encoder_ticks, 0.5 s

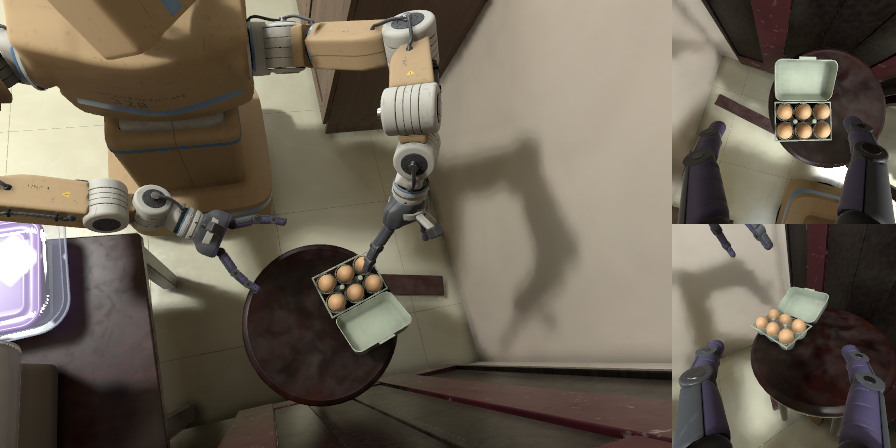R joints 125 4 -107 97 -8 -24 -151, 525 183 602, 42 85 -33, 86 -49 -17, 126, tips 0 -75 146, 0 74 147. L joints 165 46 -119 80 -84 16 -131, 576 435 678, 43 5 -90, 31 -95 9, 126, tips 0 75 146, 0 -74 147. Torso joints 17. Camera 730 158 1387, -30 22 -93, 19 97 16
3473,2088,826,3149,1958,1775,336,126,0,-75,146,0,74,147,3922,2569,695,2958,1094,2226,562,126,0,75,146,0,-74,147,17

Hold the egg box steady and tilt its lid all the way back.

3478,2090,830,3149,1952,1779,340,126,0,-75,147,0,74,147,3924,2569,694,2954,1087,2232,557,126,0,76,146,0,-73,147,17
